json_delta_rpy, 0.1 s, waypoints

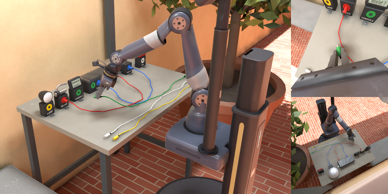R 509 238 106, 37 30 -88, 63 -78 0, 13. Base. Camera -562 1315 886, 52 -72 -46, -81 -59 1

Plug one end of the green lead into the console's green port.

{"arm": {"position": {"x": 41.3, "y": -19.7, "z": 0.8}, "rotation": {"roll": -0.1, "pitch": -0.5, "yaw": -14.1}, "grip": 0.00}, "base": {"forward": -0.2, "left": -0.2, "turn_left": 0.0}}
